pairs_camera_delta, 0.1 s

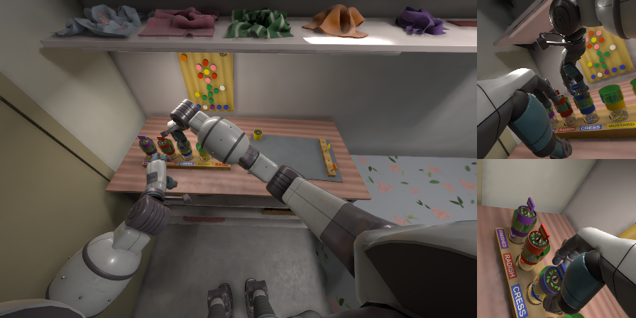R -283 -86 800, 0 61 79, -65 -60 46, 63, tips 21 16 154, 33 99 154, 9 100 154. L -283 53 655, -9 6 99, 37 93 -2, 80, tips 21 -8 153, 33 -107 154, 9 -108 155. Base. Head -8 53. Camera 746, 0 -61 -80

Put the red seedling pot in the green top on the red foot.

R: position x=+0 y=+0 z=+0 grip=-2 thumb thumb_x=+0 thumb_y=+3 thumb_z=-1 index index_x=+0 index_y=-2 index_z=+0 middle middle_x=+0 middle_y=-1 middle_z=+0 | L: position x=+0 y=+0 z=+0 grip=+1 thumb thumb_x=+0 thumb_y=+0 thumb_z=+0 index index_x=+0 index_y=+0 index_z=+0 middle middle_x=+0 middle_y=+0 middle_z=+0 | base forward=+0 left=+0 turn_left=+0.0
